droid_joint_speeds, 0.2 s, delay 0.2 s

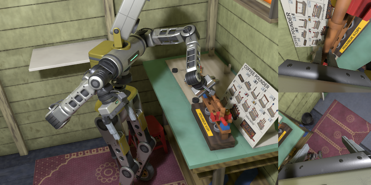R joints 153 99 -110 112 -88 109 -165, 336 -471 421, 42 0 -91, 0 -100 0, 110. L joints 105 1 -116 79 -97 102 28, 506 91 263, 28 63 -73, -60 -48 -64, 17. Torso joints 465. Base. Camera 837 -1175 1162, -43 71 -57, 88 47 -7

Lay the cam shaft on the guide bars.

[0.00, 0.00, 0.00, -0.01, 0.00, 0.00, -0.01, 0.00, -0.11, -0.06, -0.07, -0.03, -0.08, -0.06, 0.08, 1.00, 0.000, 0.000, 0.000, 0.00]
